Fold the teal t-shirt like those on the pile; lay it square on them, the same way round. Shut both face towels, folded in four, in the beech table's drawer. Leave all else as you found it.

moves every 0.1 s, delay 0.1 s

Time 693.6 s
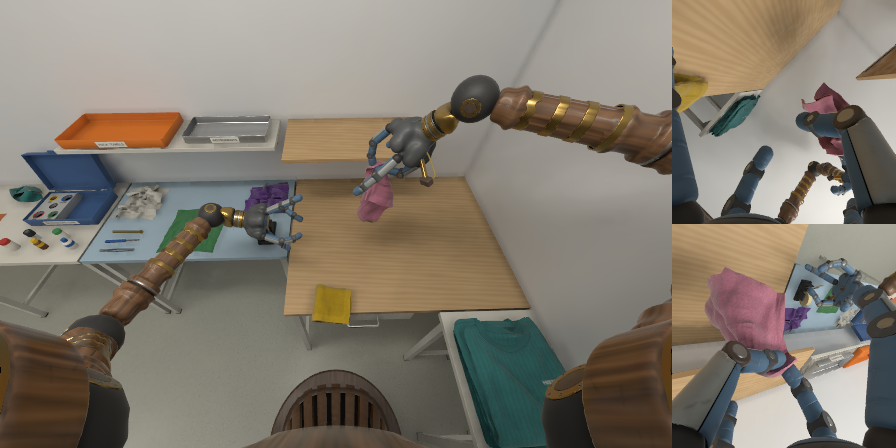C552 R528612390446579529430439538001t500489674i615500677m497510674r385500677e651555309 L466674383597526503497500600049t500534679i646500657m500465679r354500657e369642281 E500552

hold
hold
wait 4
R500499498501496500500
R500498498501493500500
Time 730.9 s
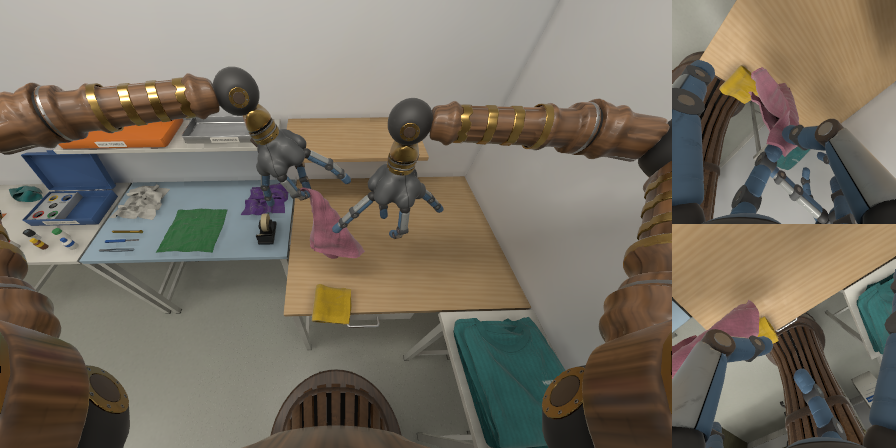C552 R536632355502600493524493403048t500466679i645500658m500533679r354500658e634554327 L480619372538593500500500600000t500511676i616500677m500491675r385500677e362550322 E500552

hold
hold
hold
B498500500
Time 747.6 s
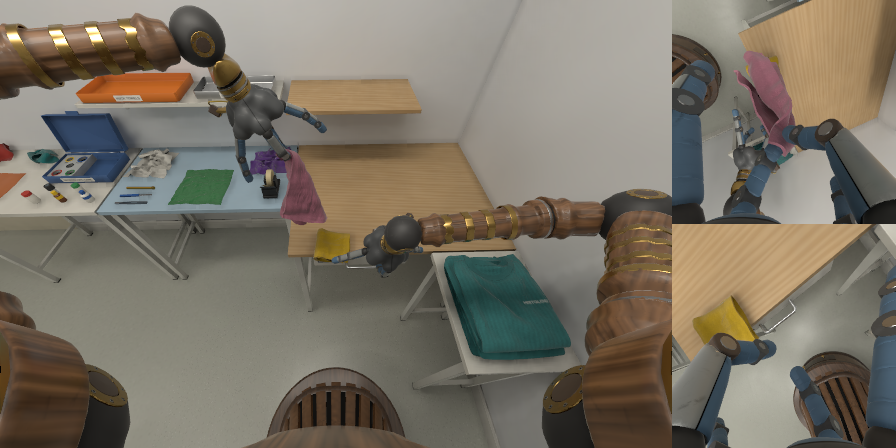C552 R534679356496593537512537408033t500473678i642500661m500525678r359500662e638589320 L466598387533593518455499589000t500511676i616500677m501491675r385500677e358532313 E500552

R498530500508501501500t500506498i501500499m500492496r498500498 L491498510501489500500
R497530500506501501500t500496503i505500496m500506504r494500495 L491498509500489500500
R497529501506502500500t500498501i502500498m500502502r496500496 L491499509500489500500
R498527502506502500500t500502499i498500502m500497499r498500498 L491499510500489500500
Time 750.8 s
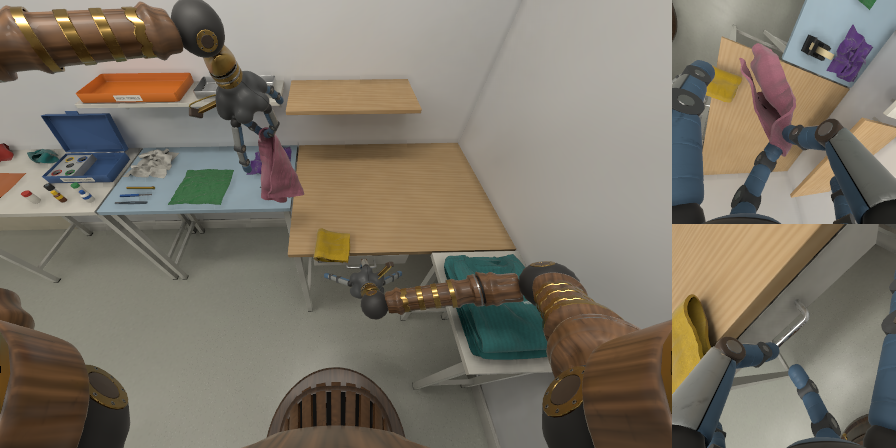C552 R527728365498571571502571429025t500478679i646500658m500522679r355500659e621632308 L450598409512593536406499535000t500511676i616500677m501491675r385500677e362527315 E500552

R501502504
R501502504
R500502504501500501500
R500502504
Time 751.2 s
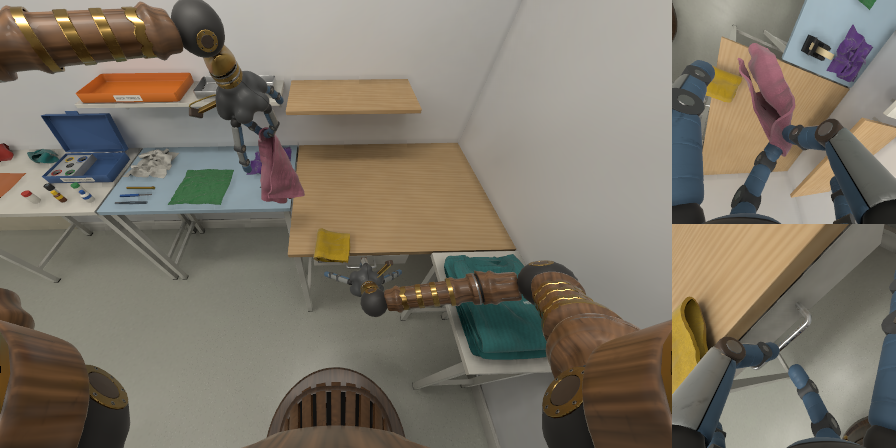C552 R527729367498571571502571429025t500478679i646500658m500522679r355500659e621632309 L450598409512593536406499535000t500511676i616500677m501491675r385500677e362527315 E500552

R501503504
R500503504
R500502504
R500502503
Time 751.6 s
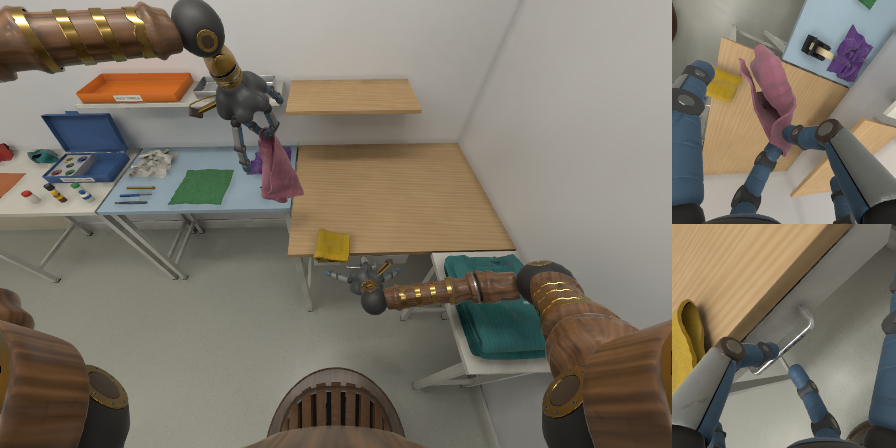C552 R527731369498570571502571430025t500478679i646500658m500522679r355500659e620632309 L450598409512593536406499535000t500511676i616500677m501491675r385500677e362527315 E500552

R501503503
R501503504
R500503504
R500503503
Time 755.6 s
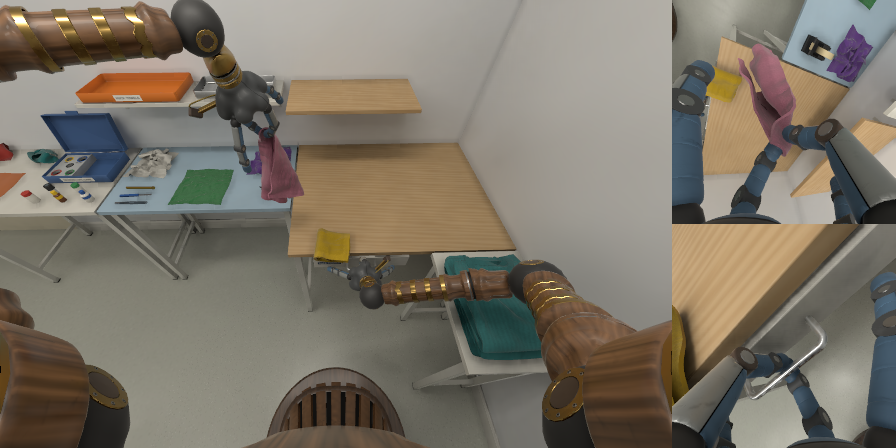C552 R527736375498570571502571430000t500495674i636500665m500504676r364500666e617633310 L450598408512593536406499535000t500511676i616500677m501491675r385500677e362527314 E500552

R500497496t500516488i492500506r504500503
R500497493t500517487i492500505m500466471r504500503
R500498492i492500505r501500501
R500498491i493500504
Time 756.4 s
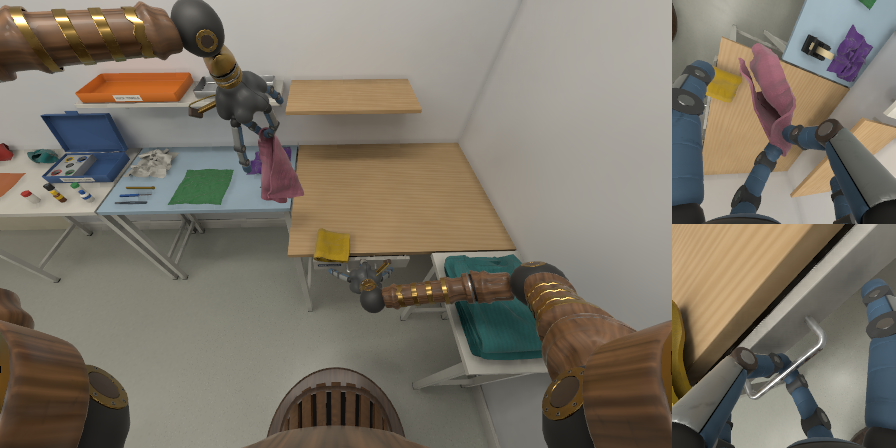C552 R527736372498570571502571430000t500496674i622500674m496504677r372500671e618634309 L450598408512593536406499535000t500511676i616500677m501491675r385500677e362527314 E500552

R499498490r507500504
R499498490i496500501
R500498491
R500498491r503500501
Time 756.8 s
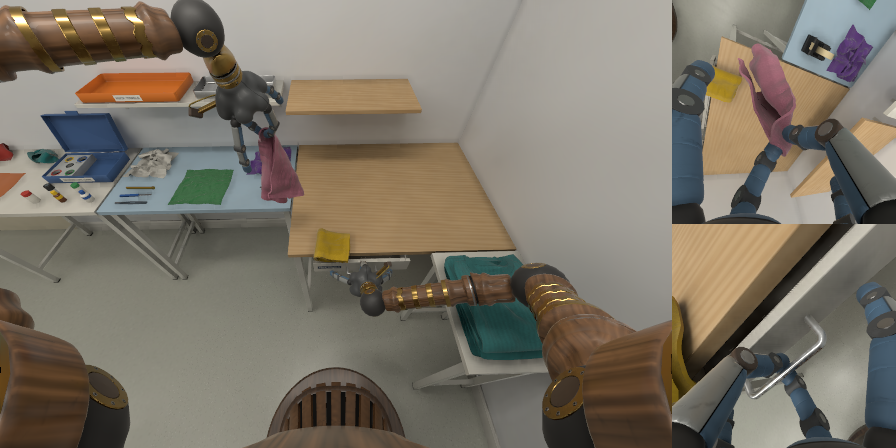C552 R527736369498570571502571430000t500496674i618500676m494505676r377500674e618634308 L450598408512593536406499535000t500511676i616500677m501491675r385500677e362527314 E500552

R500498491r503500501
R500498491r503500501
R500498491t500519486r504500502
R500498491
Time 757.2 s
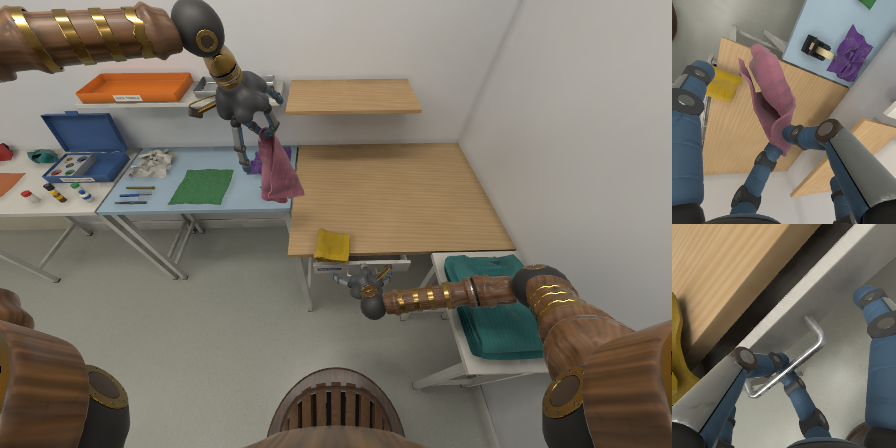C552 R528736367498570571502571430000t500496674i615500677m493504676r381500676e619635307 L450598408512593536406499535000t500511676i616500677m501491675r385500677e362527314 E500552

R500498491r503500501
R500498491
R499498490
R499498490
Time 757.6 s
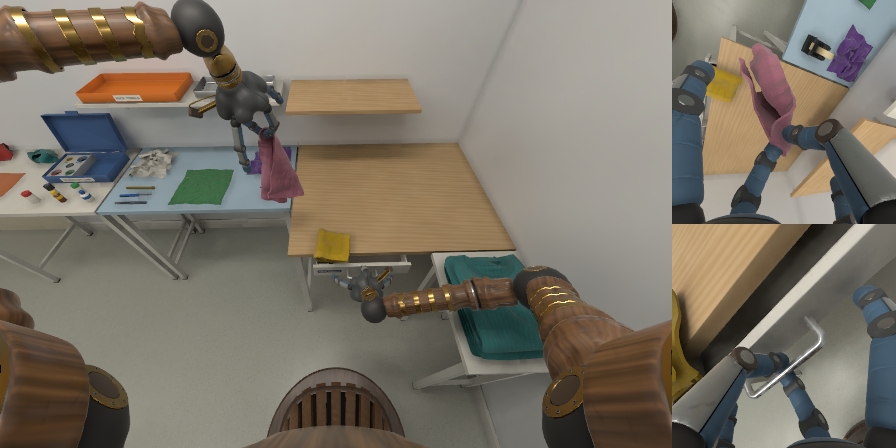C552 R528736365498570571502571430000t500495675i615500677m491505676r385500677e619635307 L450598408512593536406499535000t500511676i616500677m501491675r385500677e362527314 E500552

hold
hold
hold
R500498493499500500500
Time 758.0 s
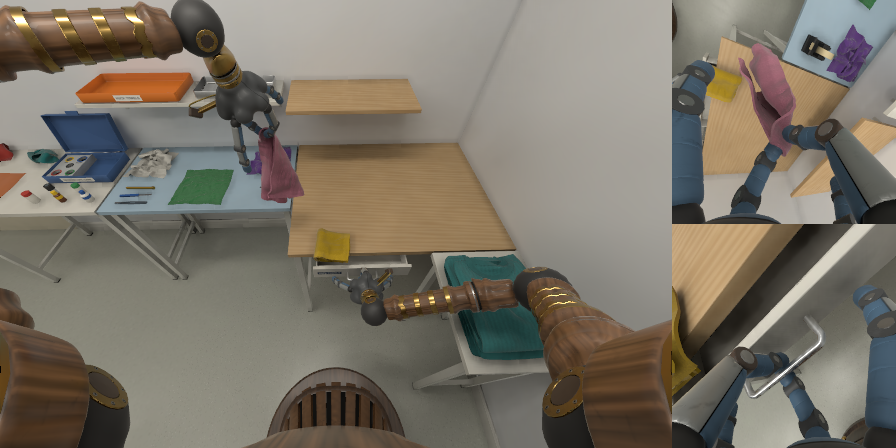C552 R528736363498570571502571430000t500495675i615500677m491505676r385500677e619635306 L450598409512593536406499535000t500511676i616500677m501491675r385500677e362527314 E500552

R500498490498500500500e503501497
R500498488497500500500
R499498487497500500500
R500498487497500500500
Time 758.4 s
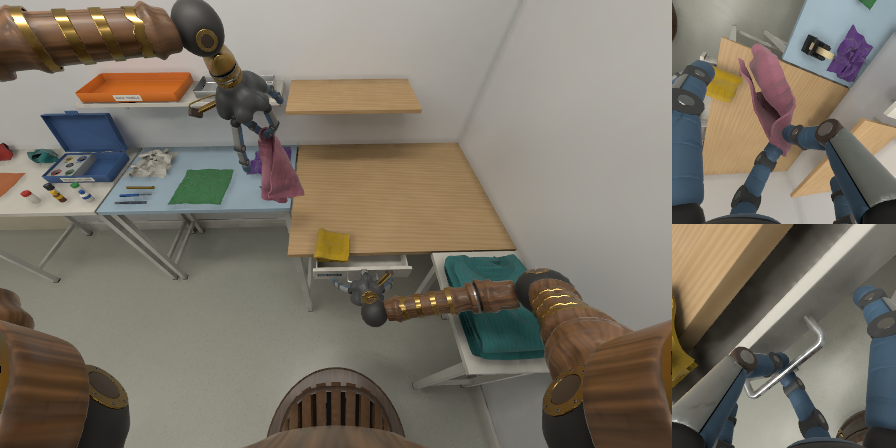C552 R528736360498573569502569427000t500495675i615500677m491505676r385500677e620635305 L450597408512593536406499535000t500511676i616500677m501491675r385500677e362527314 E500552

R500498487496500501500
R500498486496500501500
R500497485497500500500
R500497485496500500500
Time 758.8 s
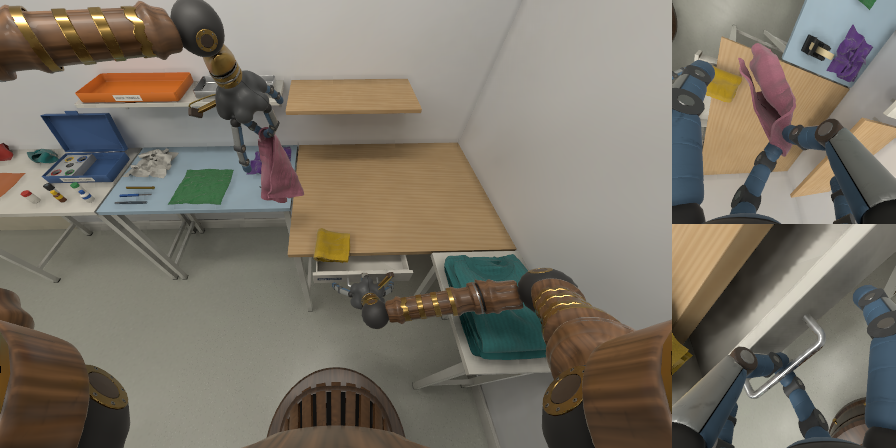C552 R528736355498576565502565424000t500495675i615500677m491505676r385500677e621634305 L450597409512593536406499535000t500511676i616500677m501491675r385500677e362527314 E500552

R500498485496500500500
R500498484496500500500
R500497483496500500500
R499497484496500500500
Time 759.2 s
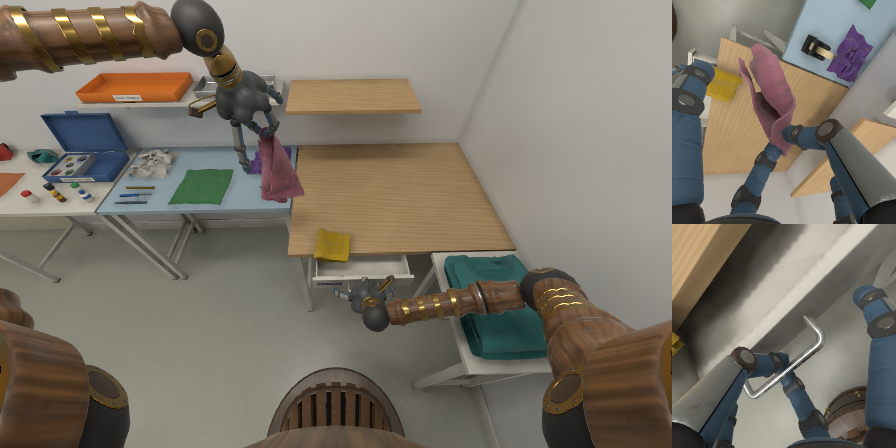C552 R528736350499579561502561421000t500495674i615500677m491505676r385500677e622634305 L450597408512593536406499535000t500511676i616500677m501491675r385500677e362527314 E500552

R499497484495500500500
R500497483495499500500
R500497483495499500500e504499497
R499497482495500500500e503500497
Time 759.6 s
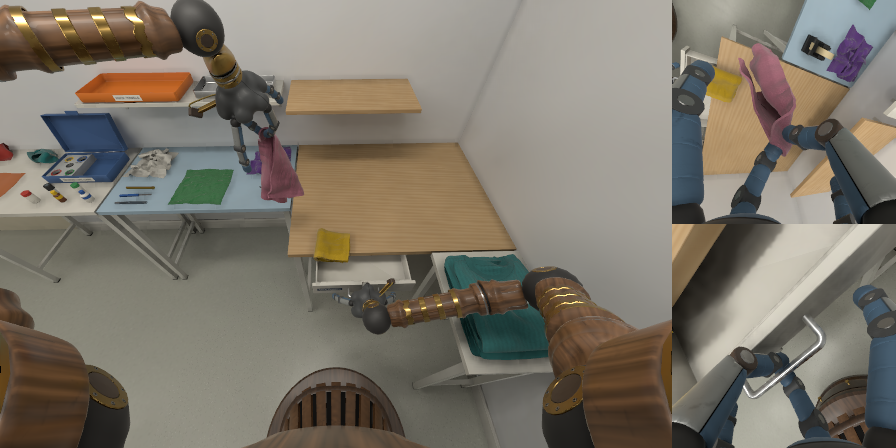C552 R528736344499583556503556417000t500495674i615500677m491505676r385500677e623633305 L450597408512593536406499535000t500511676i616500677m501491675r385500677e362527314 E500552

R499497482496500501500
R500497483496500501500
R500497483495500500500
R499497482495500500500
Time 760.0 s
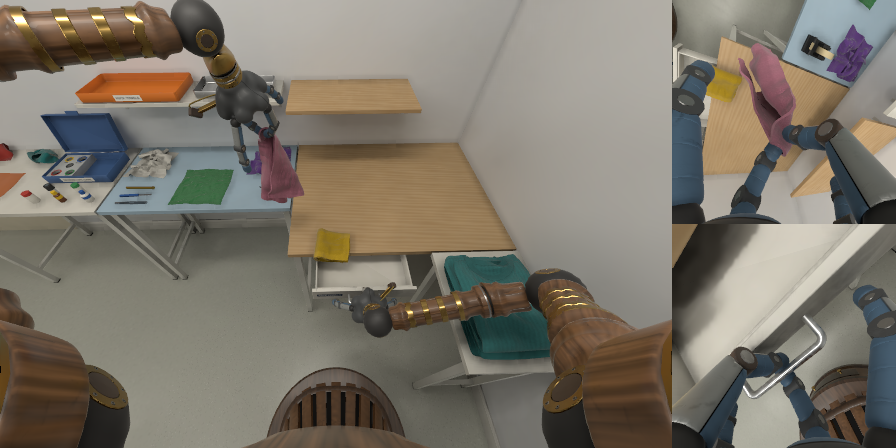C552 R528736338499586550502550414000t500495674i615500677m491505677r385500677e624633304 L450597409512593536406499535000t500511676i616500677m501491675r385500677e362527314 E500552

R499497482495500500500
R500497483495500500500
R499497484495500500500
R499497483495500500500
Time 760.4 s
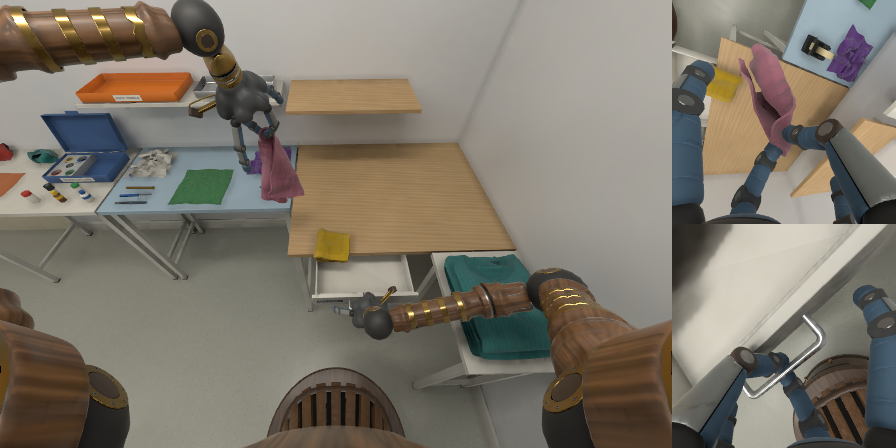C552 R528736332499589545502545411000t500495675i615500677m491505677r385500677e624632304 L450597409512593536406499535000t500511676i616500677m501491675r385500677e362527314 E500552

R499497483495500501500
R500497484495500501500e503499497
R500497484494499500500m506468473e503499499
R500497484493499500500
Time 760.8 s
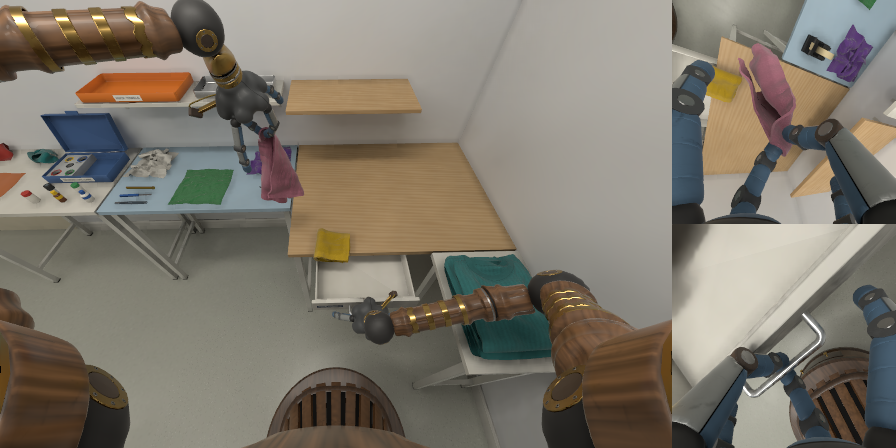C552 R528737327499591542502542409000t500495675i615500677m494504676r385500677e625633303 L450597409512593536406499535000t500511676i616500677m501491675r385500677e362527314 E500552

R500497484493500500500m505468473
R500498484492500500500
R500498485491500500500
R500498486491499500500t500521484
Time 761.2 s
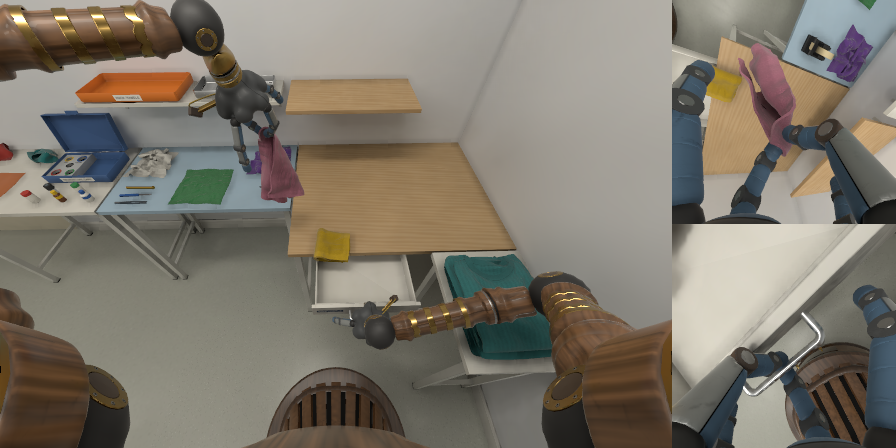C552 R529736321499592539502539408000t500494676i615500677m494504677r385500677e625633302 L450597409512593536406499535000t500511676i616500677m501491675r385500677e362527315 E500552

R500498486491499500500
R500498486491500500500
R500499487490500500500t501523482m503468473
hold
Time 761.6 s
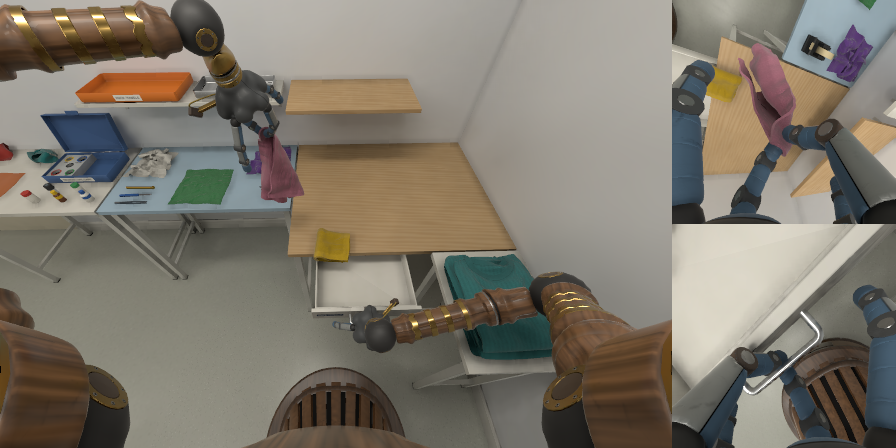C552 R529736317499593536502536407000t500492677i615500677m495504677r385500677e626633302 L450597409512593536406499535000t500511676i616500677m501491675r385500677e362527315 E500552

hold
Rt501524481m502469474
Rt501524481
Rt501519486m501476481
R500499494t500507496m500491495
Rt500499500m500501500
hold
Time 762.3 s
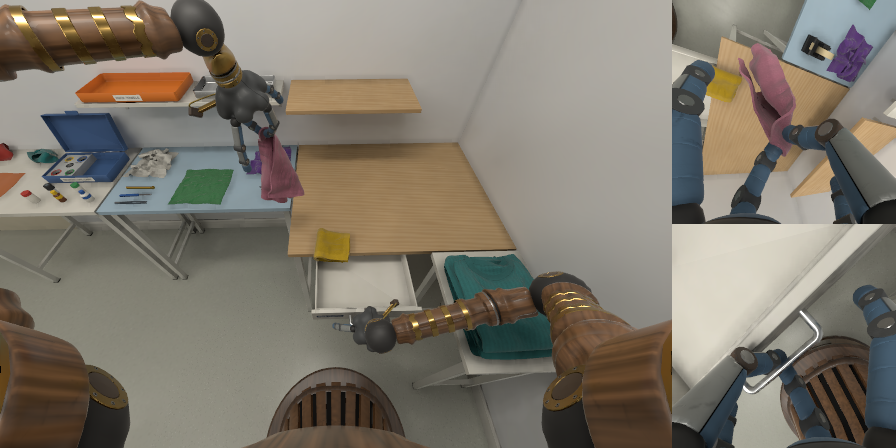C552 R529736316499594534502534406000t500490679i615500677m495504677r385500677e626633302 L450597409512593536406499535000t500511676i616500677m501491675r385500677e362527315 E500552

Rt500500498m500502499
Rt500502498m500503500
Rt500501497i504500498m501506500r496500498
Rt500502496m501505501
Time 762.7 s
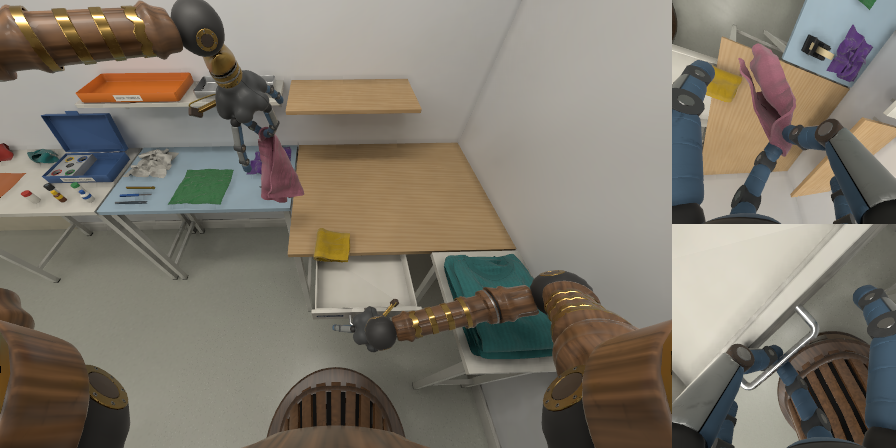C552 R529736315499595531502531405003t500484681i615500677m495506677r385500677e626632303 L450597409512593536406499535000t500511676i616500677m501491675r385500677e362527315 E500552

Rt500503495
Rt500505495
Rt500505495i507500497m501503501r493500497
Ri517500491m503504501r486500492
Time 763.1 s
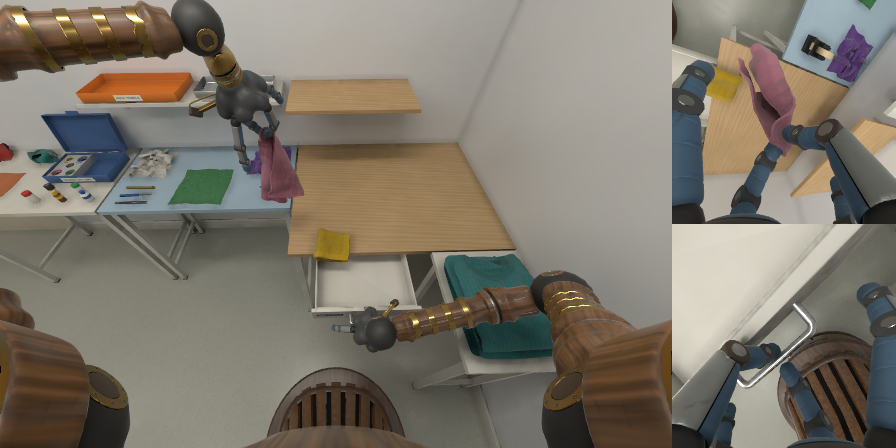C552 R529736315499595531502531405011t500480680i619500675m495510677r381500675e626632303 L450597409512593536406499535000t500511676i616500677m501491675r385500677e362527315 E500552

R500498501t500504495i517500490m503506501r483500490
Ri515500490m503505501r484500489
R500498500t500504494i512500491m502505501r487500490
Ri510500493r490500492
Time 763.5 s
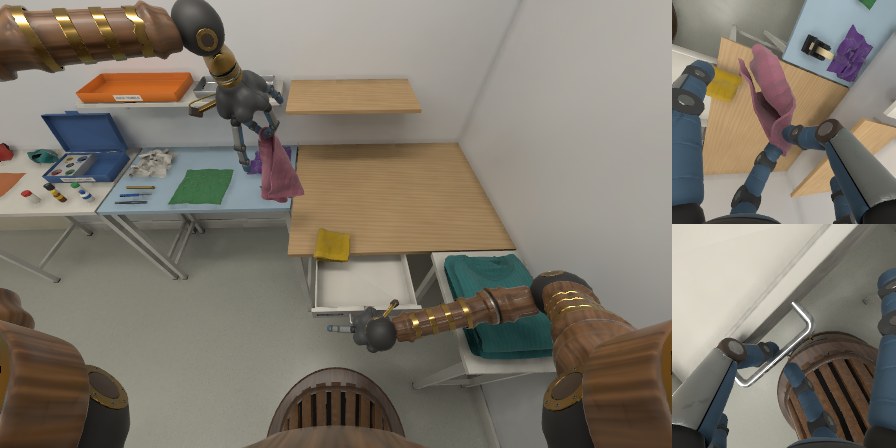C552 R529736315499595531502531405019t500477680i637500664m499516678r363500665e626633303 L450597409512593536406499535000t500511676i616500677m501491675r385500677e362527315 E500552

Rt500505494m501504500
R499496501t500507494r496500497
Ri501500499
R499496501t500509493
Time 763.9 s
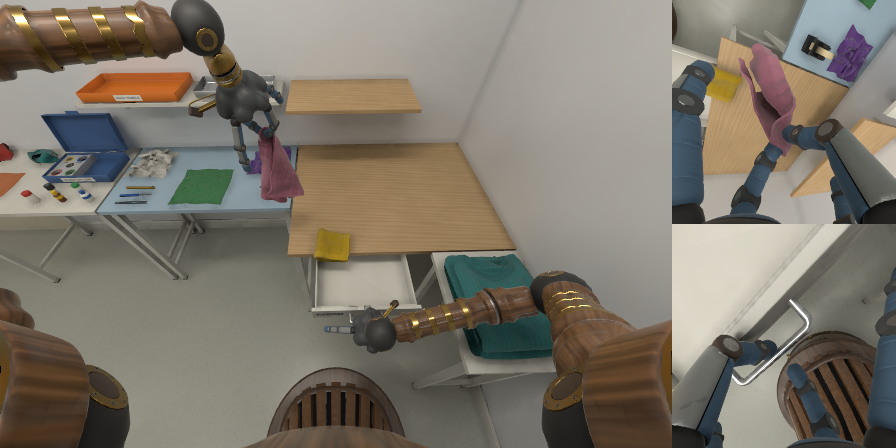C552 R529736314499595531502531405026t500474680i645500659m500519679r355500658e626633303 L450597409512593536406499535000t500511676i616500677m501491675r385500677e362527315 E500552

Rt500510493
Rt500511493
Rt500512493
R500495501
R500489500498500500500t500513493
R500481499499500500500e505494501
R500477497500500500500t500514492
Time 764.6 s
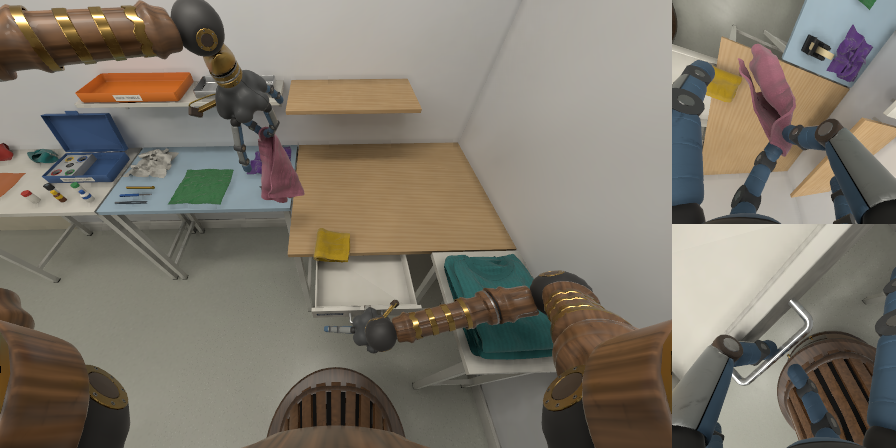C552 R529735315499595531502531405027t500474679i644500659m500521679r354500658e626632303 L450597409512593536406499535000t500511676i616500677m501491675r385500677e362527315 E500552

R500479496501500500500t500503498m500499500
R500480499502500500500t500496503i500500499m500494497r503500502
R500479500502500500500t500496503i499500501m500492496r505500505
R499478504t500497502i500500499m500495497r503500503e502494503
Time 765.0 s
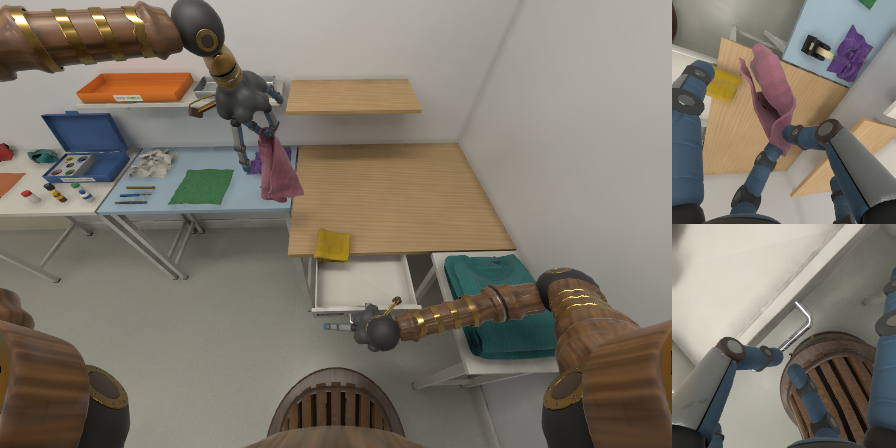C552 R528726314499594533502533406017t500483674i644500659m500519678r355500658e628630304 L450597409512593536406499535000t500511676i616500677m501491675r385500677e362527315 E500552

R497476508501500500500t500496502i504500496m500504501r499500499e501494504
R496476511t500494503m500510503r497500497e500494507
R494479512502500500500t500494502m500510503e498495508
R493484514505500500500t500495501i505500496m500508502r495500496e494499507
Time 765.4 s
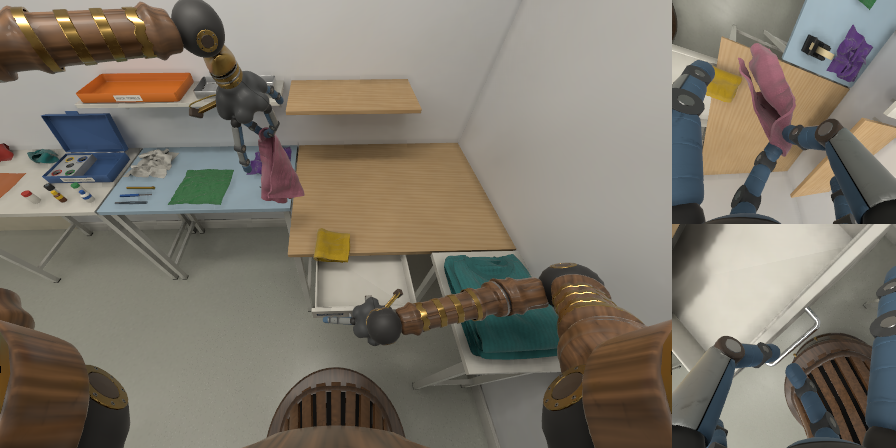C552 R527716318499594534502534406020t500479677i641500662m500518677r358500661e629627306 L450597409512593536406499535000t500511676i616500677m501491675r385500677e362527315 E500552

R492489515507500500500e492502506
R489491517509500500500t500496500i505500496m500505500
R486492519511501500500i502500498
R484494521512501500500t500496500m500505500
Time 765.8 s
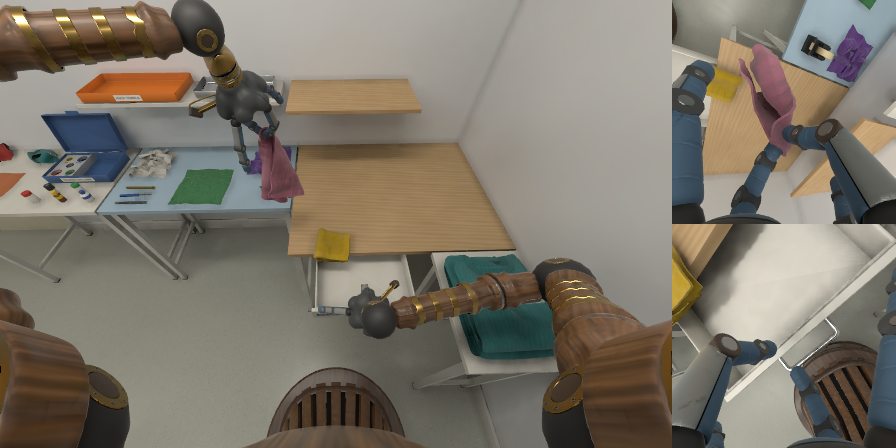C552 R523710325499590543502543410033t500473678i645500658m500526679r354500658e625628309 L450597409512593536406499535000t500511676i616500677m501491675r385500677e362527315 E500552

R483494522512501500500i501500499
R483495523512501500500t500496500m500504500
R482496523512501501500i503500497m500503500e480511505
R483498523512501501500t500496500m500504500e481510504
